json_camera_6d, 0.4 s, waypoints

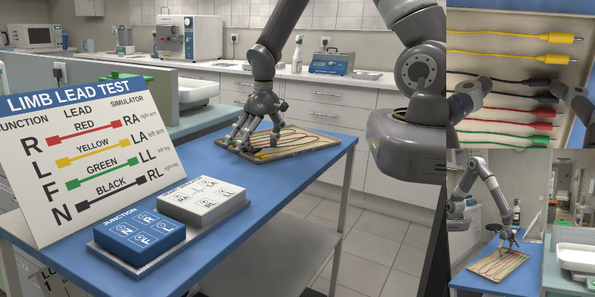R 127 -16 1196, 2 94 34, -83 20 -52, 71, tips 0 -48 174, 30 125 157, 0 47 176, -30 125 157. Base. Camera 409, 1 -94 -33
{"arm": {"position": [0.127, -0.016, 1.196], "rotation": [0.557, 0.275, -0.784, -0.830, 0.205, -0.518], "gripper": 0.071, "thumb": [0.000, -0.048, 0.174], "index": [0.030, 0.125, 0.157], "middle": [0.000, 0.047, 0.176], "ring": [-0.030, 0.125, 0.157]}, "base": [0.000, 0.000, 0.000]}

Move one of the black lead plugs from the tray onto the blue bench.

{"arm": {"position": [0.158, -0.022, 1.216], "rotation": [0.557, 0.275, -0.784, -0.831, 0.207, -0.517], "gripper": 0.070, "thumb": [0.000, -0.047, 0.174], "index": [0.030, 0.125, 0.157], "middle": [0.000, 0.045, 0.177], "ring": [-0.030, 0.125, 0.157]}, "base": [0.000, 0.000, 0.000]}
